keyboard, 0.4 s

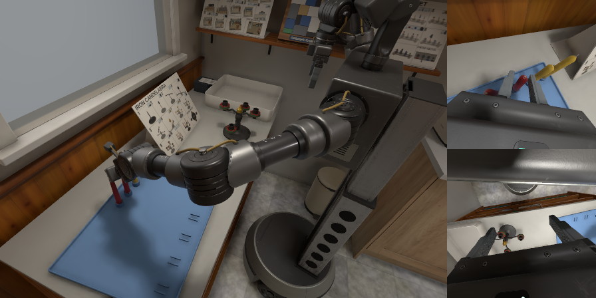R 344 304 788, 0 100 0, -30 0 -95, 110. L -330 630 588, -45 71 54, 77 0 64, 30. Base. Camera 766, 5 64 77, 100 -8 0

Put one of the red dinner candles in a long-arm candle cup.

L> f2
